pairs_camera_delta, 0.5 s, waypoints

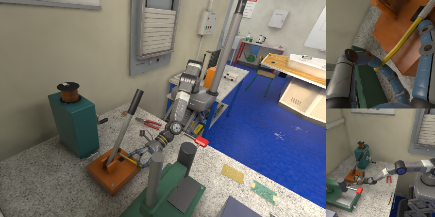R -103 237 674, -66 63 -41, 27 71 66, 3, tips 0 -8 110, 76 0 122, 0 8 111, -75 0 122. Camera 642, 13 -84 -53

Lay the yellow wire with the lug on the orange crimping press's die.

position x=+0 y=+1 z=+1 rotation rx=+0.0 ry=+0.0 rz=-0.1 grip=+10 thumb thumb_x=+0 thumb_y=-6 thumb_z=+0 index index_x=+0 index_y=+0 index_z=+0 middle middle_x=+0 middle_y=+5 middle_z=+0 ring ring_x=+0 ring_y=+0 ring_z=+0
